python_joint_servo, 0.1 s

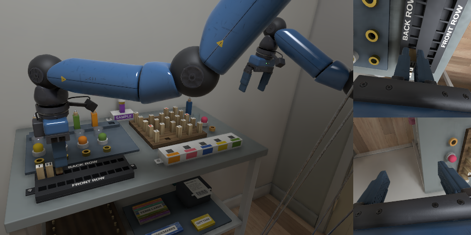R joints -19 5 117 0 -111 19, 456 -85 1028, 17 6 -98, -1 100 6, 94. L joints 51 26 65 0 -91 39, 404 614 910, 0 0 -100, -100 0 0, 15. Torso joints 808. Base. Camera -182 630 1255, 79 -47 -38, -49 -87 6
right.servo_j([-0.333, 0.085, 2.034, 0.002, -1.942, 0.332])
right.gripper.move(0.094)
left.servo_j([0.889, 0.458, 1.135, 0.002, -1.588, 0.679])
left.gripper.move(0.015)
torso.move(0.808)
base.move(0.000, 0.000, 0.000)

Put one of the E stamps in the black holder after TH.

left.servo_j([0.889, 0.461, 1.114, 0.002, -1.569, 0.680])
left.gripper.move(0.000)
